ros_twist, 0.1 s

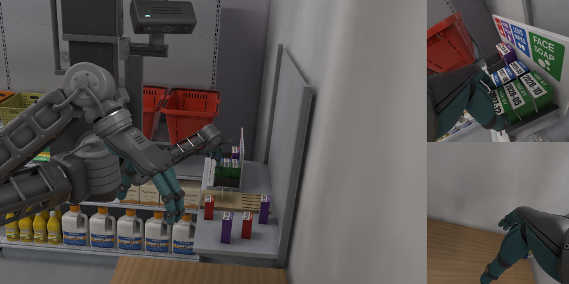R 174 -491 564, 1 0 -100, 87 -49 1, 96, tips 15 -12 123, 21 106 124, 4 106 125, -13 107 122. L 427 630 101, 14 -1 -99, -12 -99 -1, 38, tips 15 -10 124, 15 -81 125, 7 -45 62, -10 -44 56. Base. Camera 211 -1143 953, 9 92 -38, 99 -7 7

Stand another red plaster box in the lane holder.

right_twist: {linear: {x: 0.000, y: 0.000, z: 0.000}, angular: {x: 0.00, y: 0.00, z: 0.00}}
right_gripper: {position: 0.096}
right_thumb: {thumb_x: 0.000, thumb_y: 0.000, thumb_z: 0.000}
right_index: {index_x: 0.000, index_y: 0.000, index_z: 0.000}
right_middle: {middle_x: 0.000, middle_y: 0.000, middle_z: 0.000}
right_ring: {ring_x: 0.000, ring_y: 0.000, ring_z: 0.000}
left_twist: {linear: {x: 0.000, y: 0.000, z: 0.000}, angular: {x: 0.00, y: 0.00, z: 0.00}}
left_gripper: {position: 0.039}
left_thumb: {thumb_x: 0.000, thumb_y: 0.000, thumb_z: 0.000}
left_index: {index_x: 0.000, index_y: 0.000, index_z: 0.000}
left_middle: {middle_x: 0.000, middle_y: 0.005, middle_z: 0.020}
left_ring: {ring_x: 0.000, ring_y: 0.010, ring_z: 0.020}
cmd_vel: {linear: {x: 0.000, y: 0.000}, angular: {z: 0.00}}
